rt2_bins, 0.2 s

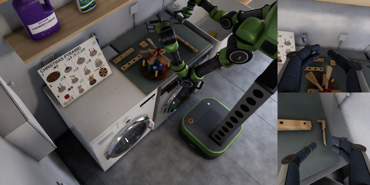R 735 -121 924, 48 57 -66, 86 -16 49, 34, tips 0 -26 146, 12 25 147, -12 25 147. L 590 329 1257, 91 0 -42, 0 -100 0, 17, tips 0 18 145, 12 -17 147, -12 -16 147. Base. Camera -117 1091 2198, 37 -36 -86, -68 -73 1

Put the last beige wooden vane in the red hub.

0 131 131 124 128 128 128 186 128 128 128 128 128 128 128 128 128 128 128 128 128 128 128 220 128 128 128 128 128 128 128 128 128 128 128 128
